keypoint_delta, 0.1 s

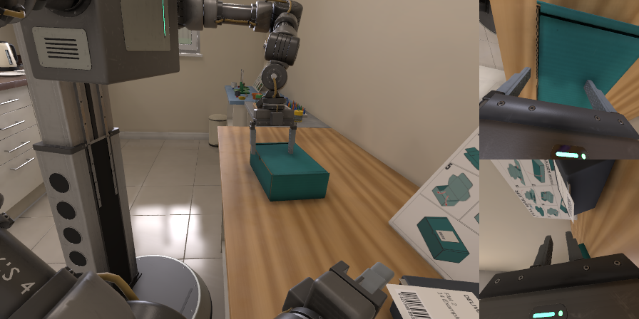R 171 249 229, 76 10 64, -14 99 1, 27. L 111 277 745, 3 98 -17, 99 -1 14, 105. Base. Camera 366, 2 39 92, 100 -5 0

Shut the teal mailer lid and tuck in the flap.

R501500500 L502501500496502500496499500 B500500500
